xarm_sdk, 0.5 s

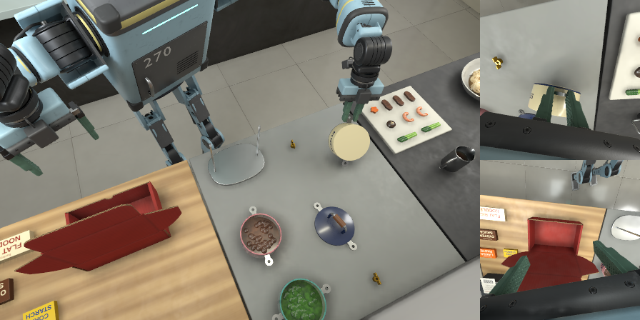R 310 -379 339, 0 0 -100, 0 100 0, 110. L 581 294 113, 20 -18 -96, 65 76 -1, 21. Base. Camera 753 -312 817, -36 32 -88, 67 74 -1
right.set_servo_cartesian([309.8, -379.2, 339.5, 179.8, 0.2, -179.9])
right.set_gripper_position(850)
left.set_servo_cartesian([581.1, 294.2, 113.5, -179.6, 15.8, 139.6])
left.set_gripper_position(161)
base.move(0.0, 0.0, 0.0)

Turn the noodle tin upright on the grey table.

right.set_servo_cartesian([309.6, -379.6, 339.4, 179.7, 0.2, -179.9])
left.set_servo_cartesian([604.0, 281.1, 163.5, -179.8, -0.9, 115.7])
left.set_gripper_position(0)
